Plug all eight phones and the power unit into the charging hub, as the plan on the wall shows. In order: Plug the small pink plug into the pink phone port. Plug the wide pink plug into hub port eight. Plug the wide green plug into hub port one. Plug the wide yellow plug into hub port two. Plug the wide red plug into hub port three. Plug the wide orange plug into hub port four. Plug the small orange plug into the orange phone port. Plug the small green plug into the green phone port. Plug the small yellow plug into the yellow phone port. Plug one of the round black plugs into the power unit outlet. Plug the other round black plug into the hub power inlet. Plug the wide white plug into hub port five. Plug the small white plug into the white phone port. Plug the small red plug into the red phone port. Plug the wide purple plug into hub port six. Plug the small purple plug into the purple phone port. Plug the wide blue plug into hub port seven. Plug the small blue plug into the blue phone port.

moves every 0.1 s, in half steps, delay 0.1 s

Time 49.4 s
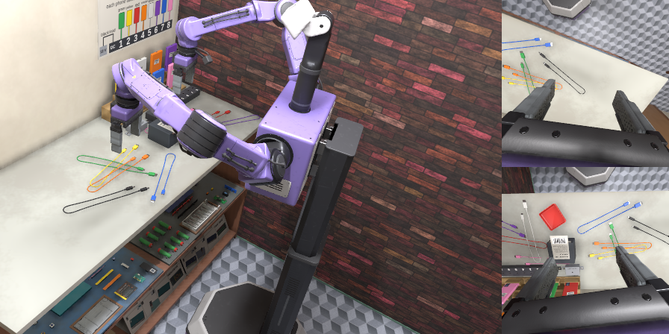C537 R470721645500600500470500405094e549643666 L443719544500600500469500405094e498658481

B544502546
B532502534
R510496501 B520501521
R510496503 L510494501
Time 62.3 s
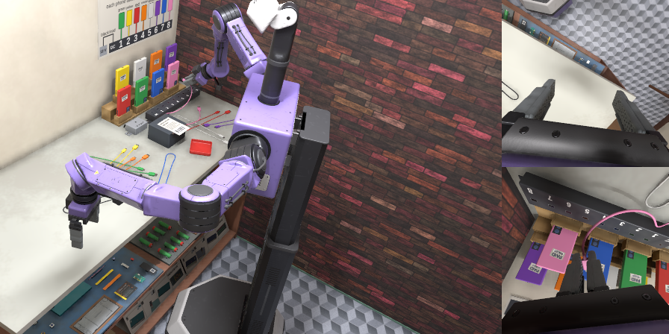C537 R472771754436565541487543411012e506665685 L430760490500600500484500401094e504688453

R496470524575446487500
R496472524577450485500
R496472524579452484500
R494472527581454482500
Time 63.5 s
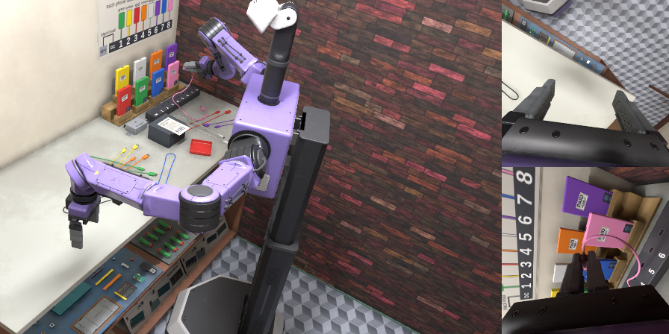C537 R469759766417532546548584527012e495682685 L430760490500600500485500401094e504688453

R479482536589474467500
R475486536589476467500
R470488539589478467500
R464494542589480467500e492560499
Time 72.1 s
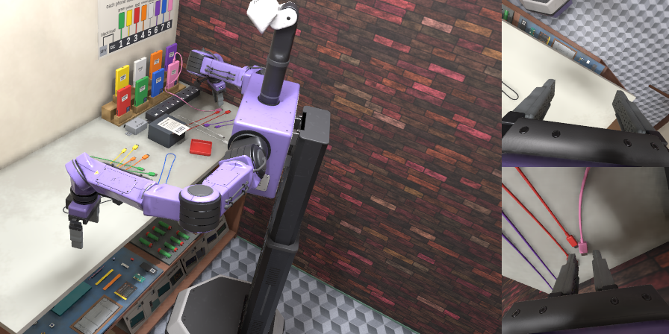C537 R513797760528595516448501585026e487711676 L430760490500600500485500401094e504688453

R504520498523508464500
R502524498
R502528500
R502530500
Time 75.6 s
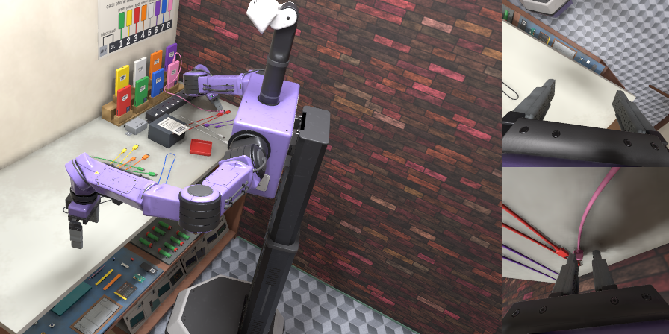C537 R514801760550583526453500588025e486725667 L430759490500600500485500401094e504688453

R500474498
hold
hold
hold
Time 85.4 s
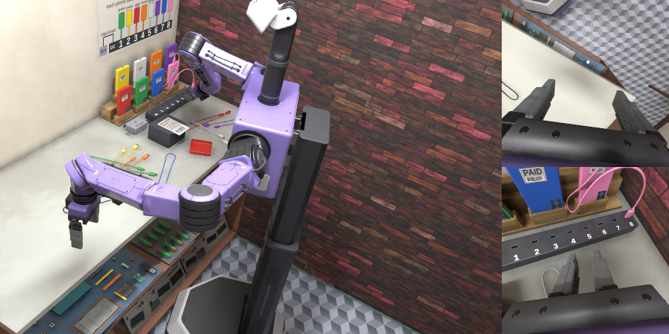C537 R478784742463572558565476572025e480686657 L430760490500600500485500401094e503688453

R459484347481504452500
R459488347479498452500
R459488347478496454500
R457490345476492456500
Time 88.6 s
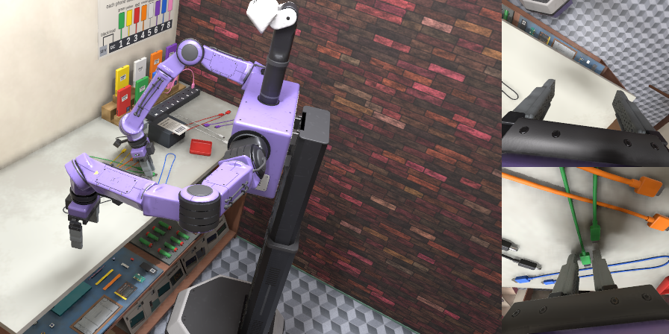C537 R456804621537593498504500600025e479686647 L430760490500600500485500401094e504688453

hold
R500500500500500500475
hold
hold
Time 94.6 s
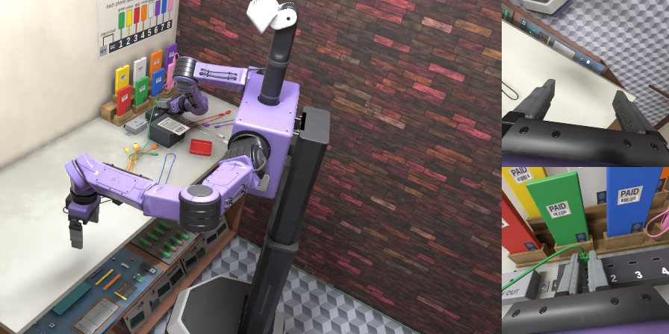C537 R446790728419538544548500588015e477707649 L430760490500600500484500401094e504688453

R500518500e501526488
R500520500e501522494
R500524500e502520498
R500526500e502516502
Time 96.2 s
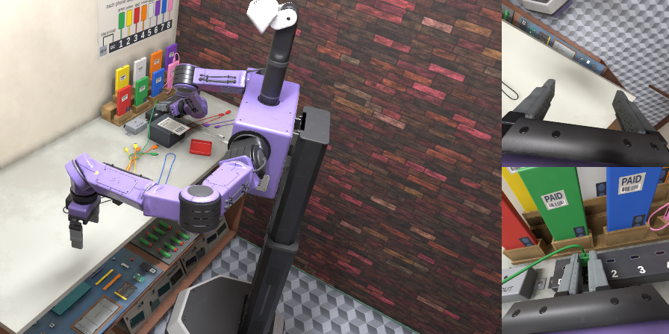C537 R446794728419538544548500588016e478712648 L430759490500600500485500401094e504688453

R500500500
R504498498
R523490488
R548480475498502502500
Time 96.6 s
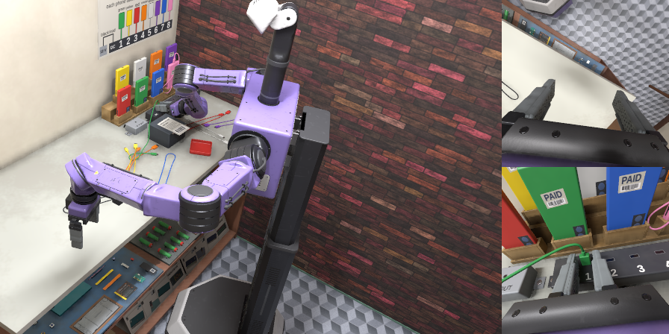C537 R446794728419538544548500588025e478712647 L430759490500600500485500401094e504688453

R575464461492506505500
R588450453485514511500
R578446454470528521500e494438476
R559448462455544532500
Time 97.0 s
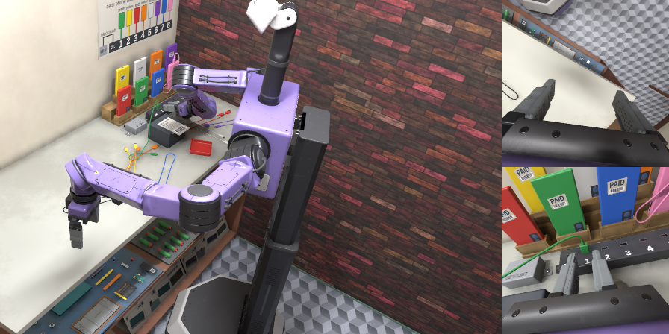C537 R457788722420538546552505585025e477710643 L430760490500600500485500401094e504688453

R538456472444554541500
R522462478440558548500
R512466479439558552500
R506466479441558554500
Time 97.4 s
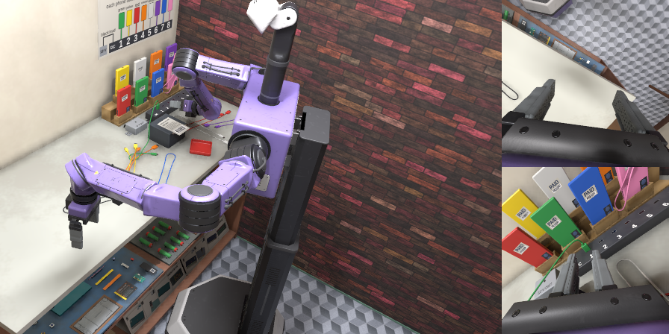C537 R464781718426536557568540562025e477696643 L430760490500600500485500401094e504688453

R500468478441556556500e530404559
R496470478441556558500
R492474477444554562500
R490476477444554564500
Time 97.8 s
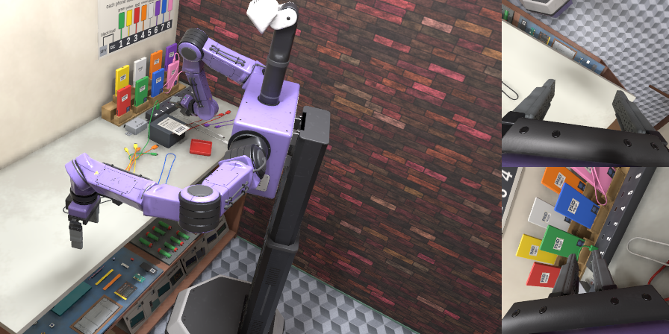C537 R464777714435535568563574522025e481681651 L430760490500600500484500401094e504688453

R486478475446552563500
R483480473446550563500
R481482472446550565500e547460572
R479484470446550565500e547470574
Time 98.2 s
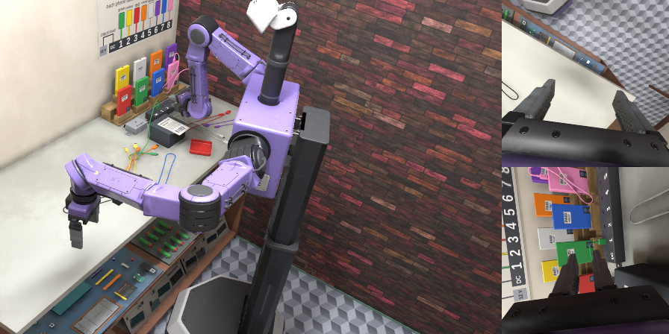C537 R462773710444535575535592483025e487671661 L430760490500600500485500401094e504688453

R475486468446550565500e547480574
R473488466446550565500e547486572
R470492463446550563500
R468494459444552562500
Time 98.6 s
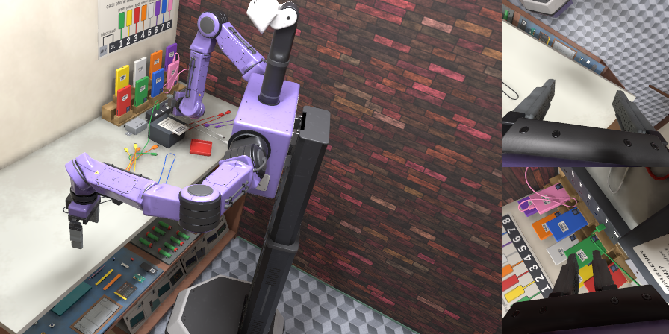C537 R458771705452539578492587452025e494667672 L430760490500600500485500401094e504688453

R465498453441552560500
R463500449441554558500
R463506445439556552500
R460510439436556546500
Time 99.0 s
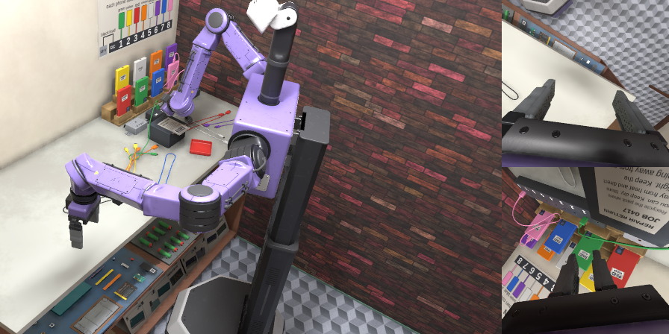C537 R453771698460549577451560437025e500668682 L430760490500600500485500401094e504688453

R458516434431558539500e530546557
R455522428429558531500e525554554
R457528424426560521500
R456534420423558513500
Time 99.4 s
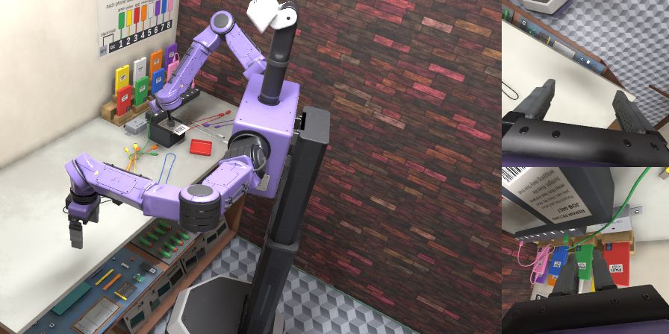C537 R447773687471569567422524442025e504675691 L430759490500600500485500401094e504688453

R456544414422556503500
R455552408423554495500
R456568400431546490500
R458582397441538490500
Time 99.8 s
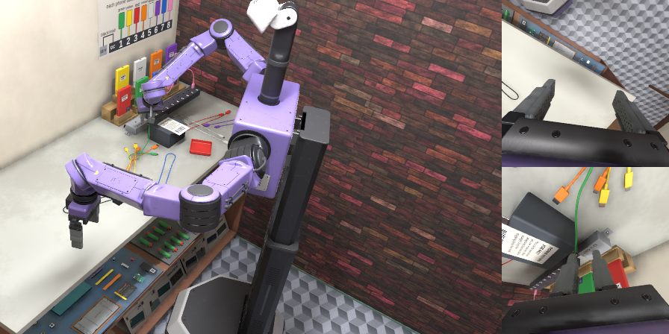C537 R440780674487590541407502464025e504684695 L430759490500600500485500401094e504688453

R468586415459524492500
R478578438
R488556463
hold
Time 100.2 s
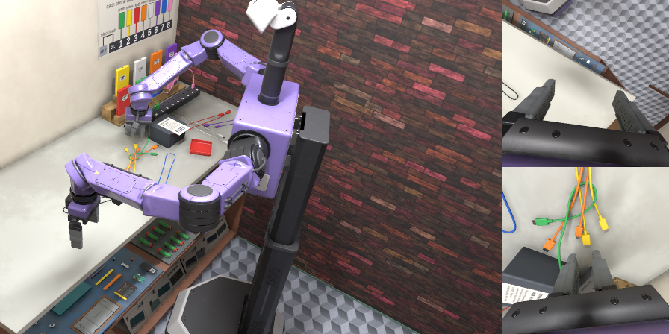C537 R435792662495598522403500478025e497695691 L430760490500600500484500401094e504688453

hold
hold
hold
hold
R498520520484508496500
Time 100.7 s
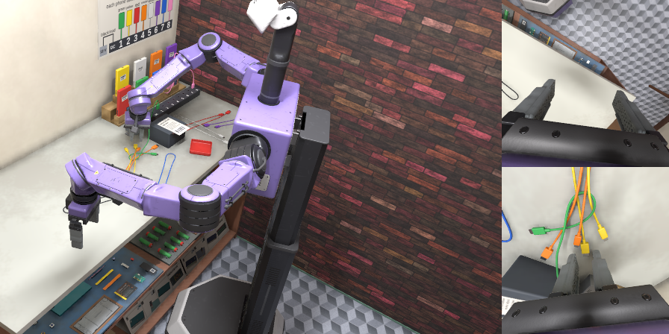C537 R434795660495598521403500477025e496697689 L430760490500600500485500401094e504688453

R495536537471516495500
R494544541471518495500
R496542526
R497536512
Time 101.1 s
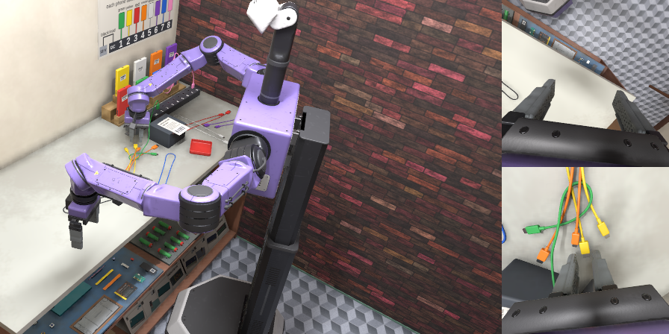C537 R434800664499600509401500484025e498701692 L430760490500600500485500401094e504688453

R500532502
R500526498498500500500
R502520498
R501512492
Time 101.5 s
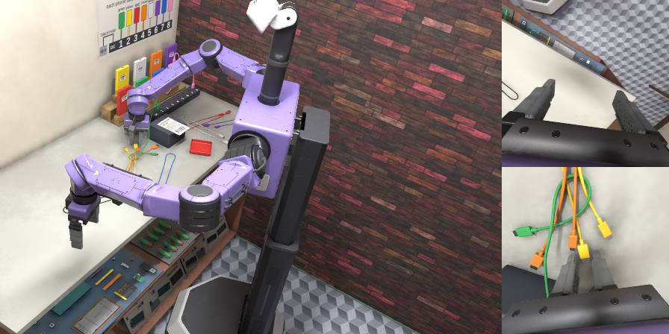C537 R433805665499600507401500485025e498705692 L430760490500600500485500401094e504688453

R502506482
R504502474
R505500469
R504500476
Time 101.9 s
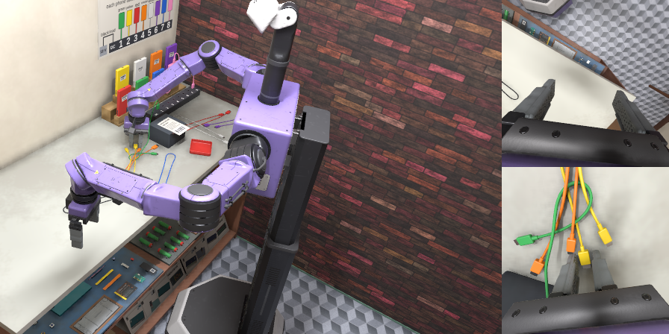C537 R434806662499600506401500485025e497705691 L430759490500600500485500401094e504688453

R503500486500500500475
hold
hold
hold
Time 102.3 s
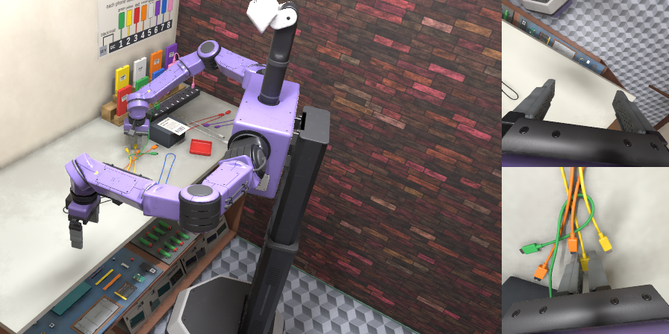C537 R434806660499600507401500485015e496705690 L430760490500600500484500401094e504688453

hold
hold
hold
hold
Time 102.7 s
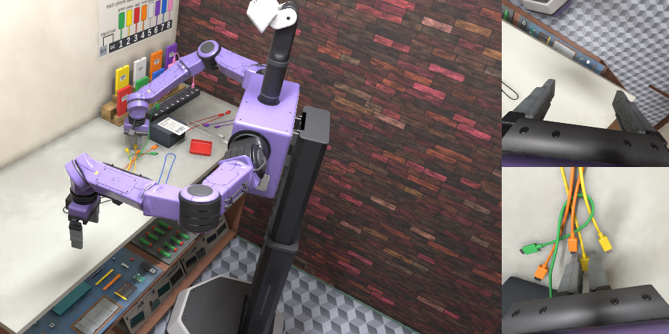C537 R434806660499600507401500485015e496705690 L430760490500600500485500401094e504688453

hold
R508472501
R520442498
R540406482496504502500
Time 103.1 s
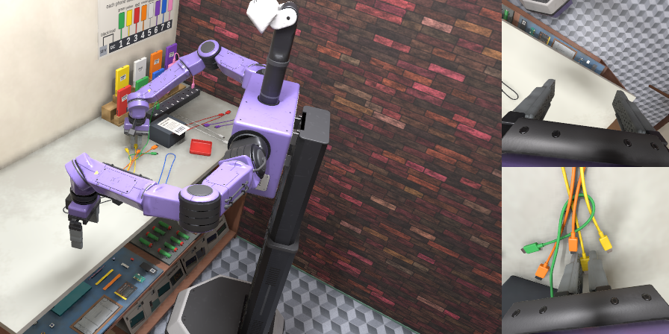C537 R435805660499600507401500485015e497705690 L430760490500600500485500401094e504688453

R558388458495510507500
R561386424489516509500e552452541
R552394393483520514500
R532404368477524516500
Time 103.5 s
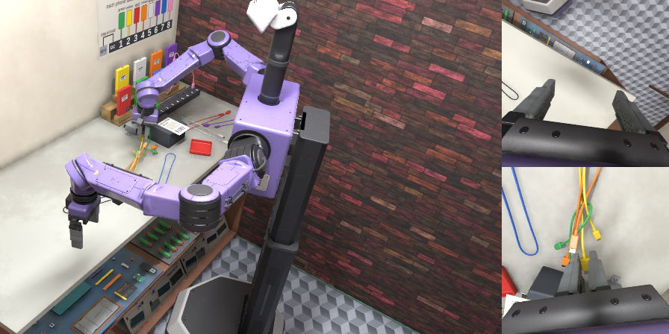C537 R442788653495600503401495490015e504696697 L430759490500600500485500401094e503688453

R510412354474526519500
R492414350470528519500
R480414351466530521500
R472410356460532524500
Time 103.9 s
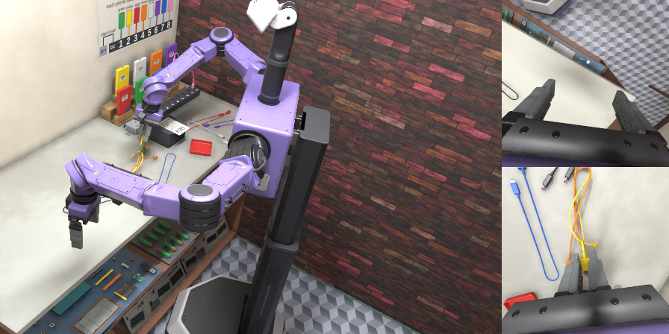C537 R444774631485598491401485506015e505693697 L430760490500600500485500401094e504688453

R465406361456532526500
R459400367452534529500
R458394373450532529500e480512484
R454386380449532531500
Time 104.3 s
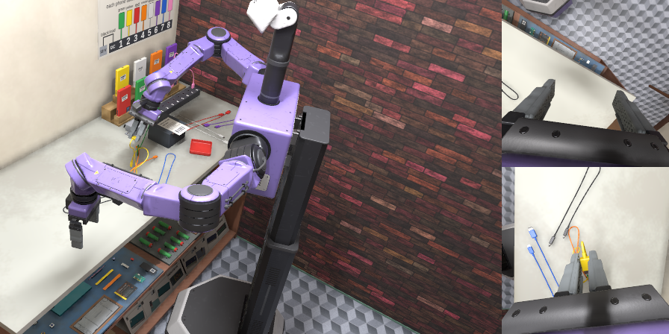C537 R439760610469591474407476527015e501692694 L430760490500600500484500401094e503688453

R455382388447532531500
R454376396443530534500
R455370404443528534500
R456364414441526534500
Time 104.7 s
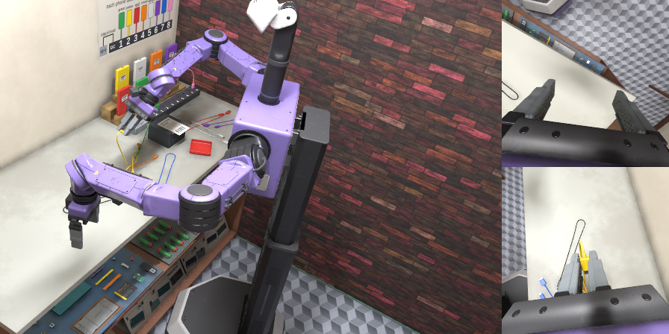C537 R432742592449575458418472550015e498694691 L430760490500600500484500401094e503688453

R454356422443526534500
R455350432443524534500
R455344444445524533500e478516476
R456338456447522533500e478520476
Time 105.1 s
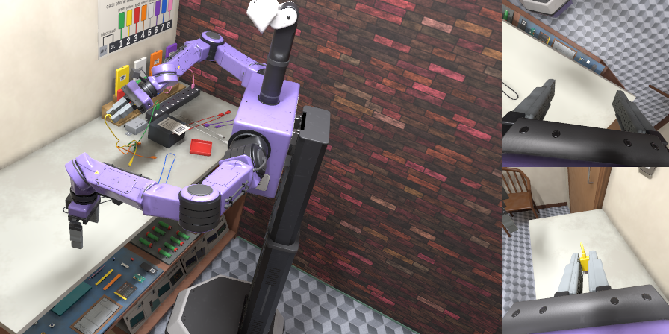C537 R425720580432550447431477568015e494695688 L430760490500600500485500401094e504688453

R457336472449520531500
R457332488453518531500
R456332504454516528500
R454334526458514526500
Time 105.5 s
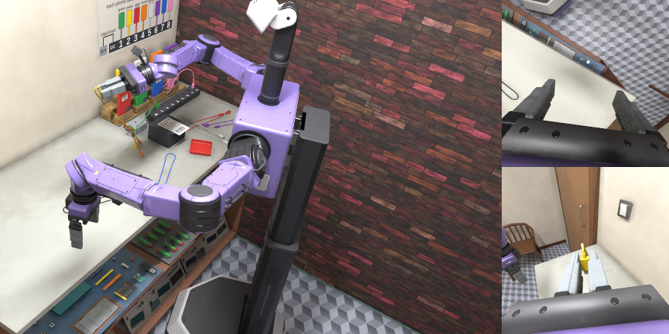C537 R418694575420524445441487580015e491697683 L430760490500600500485500401094e504688453

R456336544462510522500
R456342562469508517500
R459352574479506512500
R466376569487504507500
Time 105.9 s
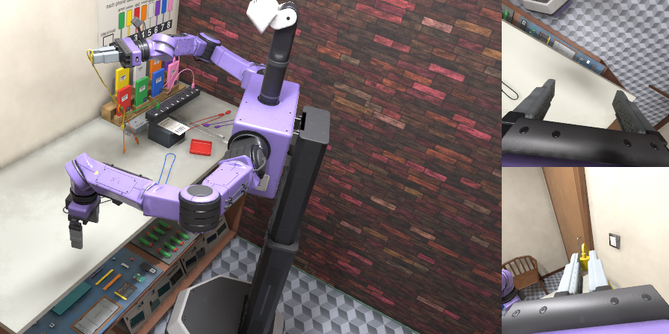C537 R411669582415504447447498585015e491695683 L430760490500600500485500401094e504688453

R475404559
R485440538
hold
hold
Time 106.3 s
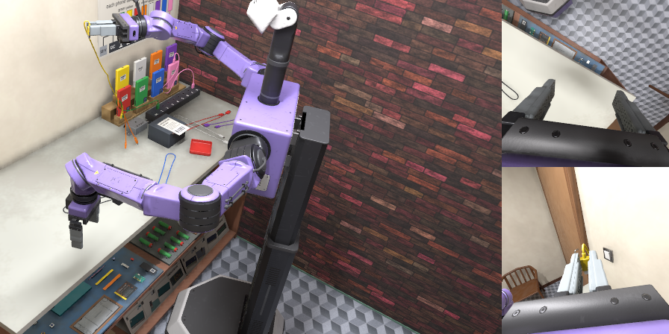C537 R407655590415500448448500585015e493689685 L430760490500600500485500401094e504688453

R498496502500500502500
hold
hold
hold
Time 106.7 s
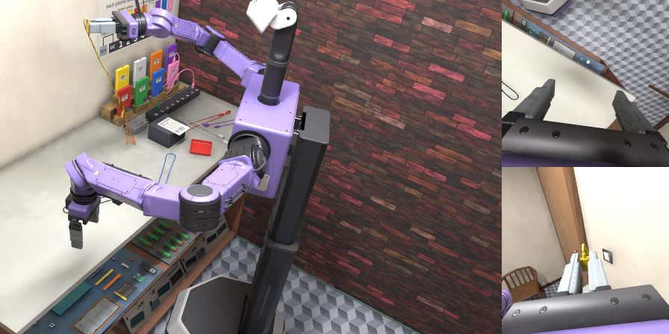C537 R407654591415500448448500585015e494689685 L430760490500600500485500401094e504688453

hold
hold
hold
hold
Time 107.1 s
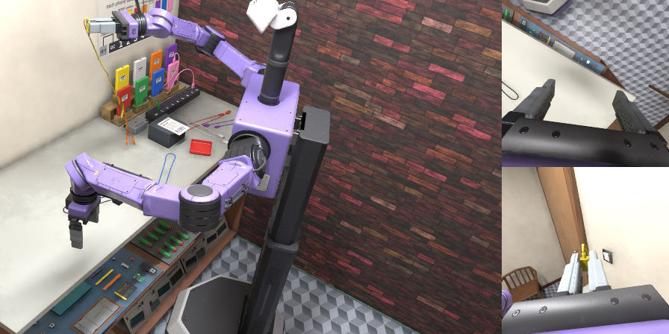C537 R407654591415499448448500585015e493689685 L430760490500600500485500401094e504688453

hold
hold
hold
hold
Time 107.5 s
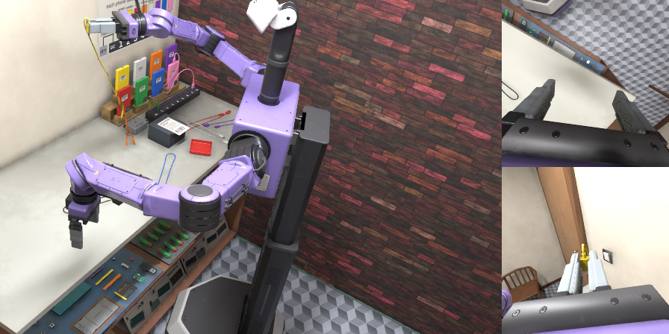C537 R407654591415499448448500585015e493689685 L430760490500600500485500401094e504688453

R475498508
R444496519
R405492537e479502474
R374490550500502500500e474496462
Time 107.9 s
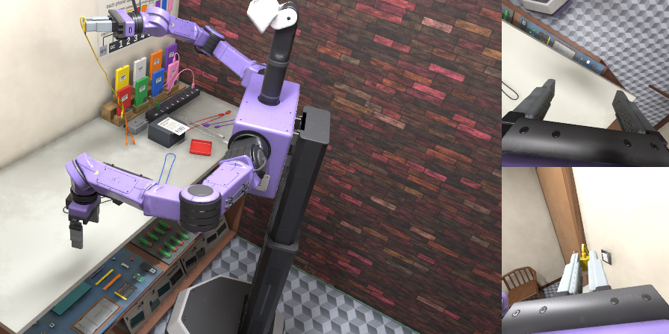C537 R402653592415500448448499585015e493689684 L430759490500600500485500401094e504688453

R357490564500508500500e469494453
R352490572500512502500
R357494580502514502500
R365506583504516502500
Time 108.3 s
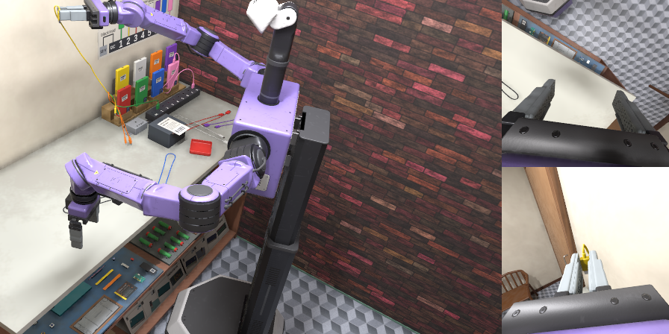C537 R381652602413500451451499587015e489688678 L430760490500600500485500401094e504688453

R391542579506516497500
R424582565509516493500
R476616538513510487500
R527630508516504480500
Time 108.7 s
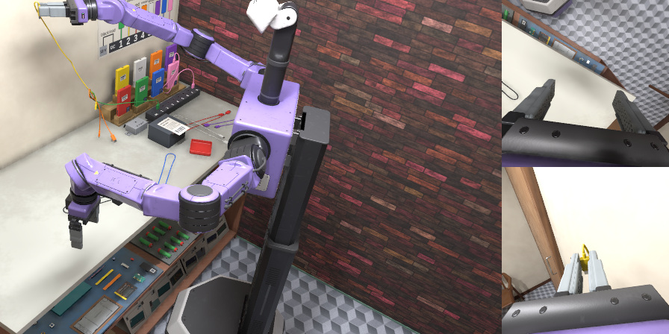C537 R364659613409503458458497591015e485687670 L430760490500600500484500401094e504688453

R572628477519494472500
R602614456523486464500e532508557
R621596440526478455500
R632582431530470451500
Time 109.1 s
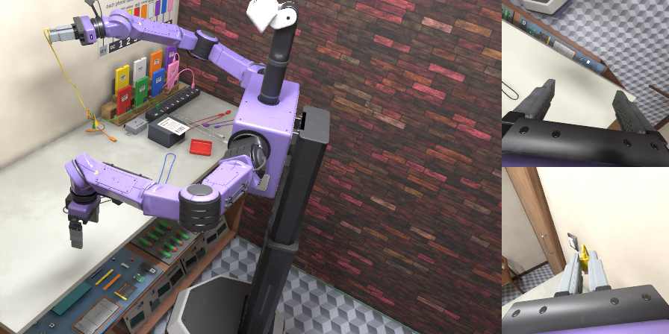C537 R374678610412520457455494589015e488691678 L430760490500600500484500401094e504688453

R638570429529464449500
R644564430529462449500
R649560438526462453500
R653558443522466458500
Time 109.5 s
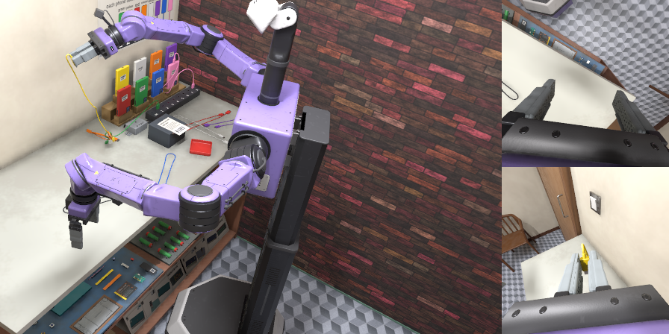C537 R395689600429548448439495579015e492687683 L430760490500600500485500401094e504688453

R658558455515474468500
R659556465510482479500
R663558479
R657556487e554516557
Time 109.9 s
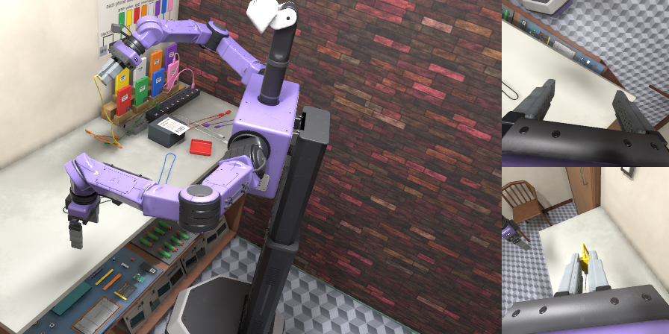C537 R418698593445562445429499570015e497685687 L430760490500600500484500401094e504688453

R638548495
R608536498
R568522498
hold
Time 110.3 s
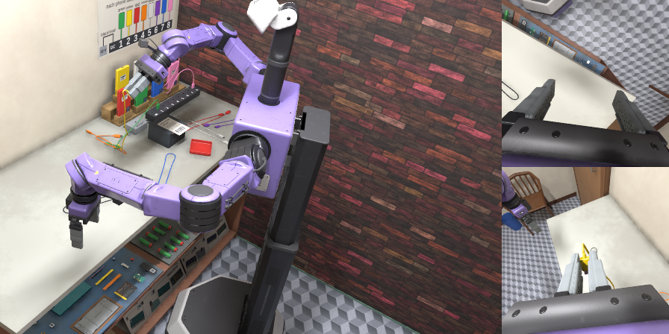C537 R439705592446563444428499569015e504687696 L430759490500600500485500401094e504688453

R514506499
R504502500
hold
hold
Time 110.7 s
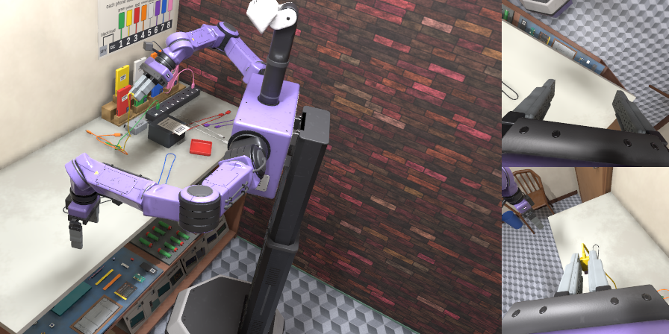C537 R442706592447564444428500569015e506687697 L430760490500600500485500401094e504688453

hold
hold
hold
hold
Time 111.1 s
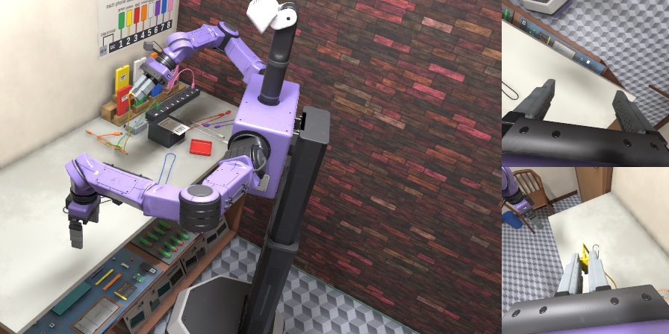C537 R442706592447564444428500569015e506687697 L430760490500600500484500401094e504688453

hold
hold
hold
hold
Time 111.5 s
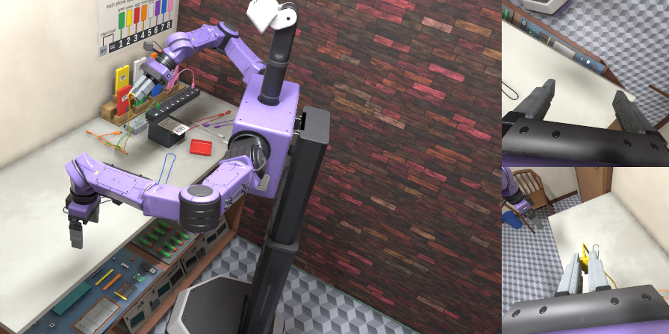C537 R442706592447564444428500569015e506687697 L430760490500600500485500401094e504688453

hold
hold
R495506529
R490514559
R484528602
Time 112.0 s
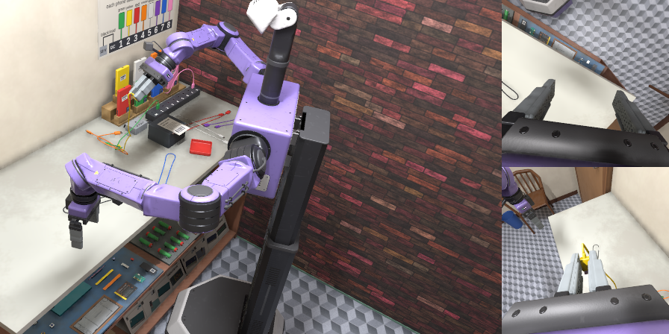C537 R441707592447564444428500569015e506688697 L430760490500600500485500401094e504688453

R485540634
R487550656500500498500
R491558664502502496500
R497564663504504484500
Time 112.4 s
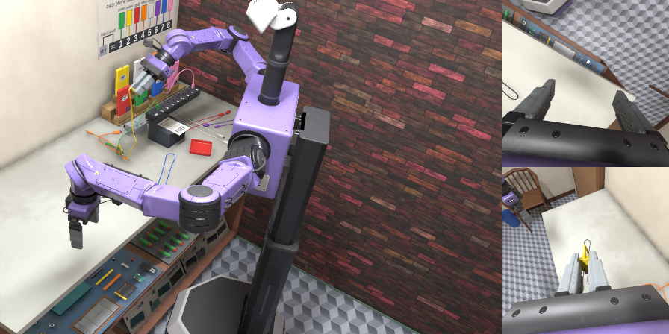C537 R439712610447564444427500569015e519693706 L430760490500600500485500401094e504688453

R503568658508510473500
R509572656510514461500
R513576655514518456500
R517578655516522456500
